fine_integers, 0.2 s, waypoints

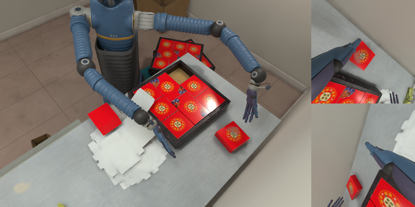R 928 497 959, -5 100 0, 72 3 -70, 31, tips 62 120 84, 27 160 111, 4 172 117, -19 162 112. L 758 868 974, 71 -65 -27, -13 -50 86, 29, tips 62 -120 84, 27 -160 111, 4 -168 123, -18 -162 112. Camera 1462 357 2063, -56 0 -83, -5 100 3
92771,49678,95947,-14619,-6614,-5859,3092,6176,12038,8384,2701,16037,11084,413,17223,11741,-1850,16234,11207,75832,86831,97427,19137,3436,8953,2897,6172,-12030,8397,2701,-16050,11082,393,-16805,12303,-1822,-16238,11220

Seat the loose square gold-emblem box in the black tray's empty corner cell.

93903,49593,95011,-14757,-6479,-6183,3043,6180,12046,8386,2705,16042,11077,408,17227,11735,-1856,16236,11203,76629,87762,96376,19186,3509,9020,2881,6184,-12060,8411,2706,-16059,11071,392,-17178,11734,-1821,-16236,11187
